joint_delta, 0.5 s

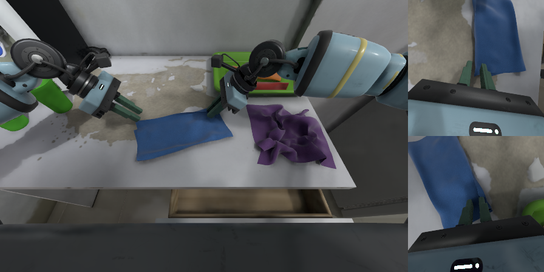R joints 127 32 -95 95 -72 55 -33, 553 -24 144, -1 57 -82, 100 0 -1, 15. L joints 107 58 -67 105 -72 72 -48, 527 203 162, 1 -61 -80, -100 -1 0, 20. Torso joints 238. Base. Head 0 57. Camera 234 0 495, 54 0 -84, 0 -100 0

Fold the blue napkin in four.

R515496514487515522498505 E499499
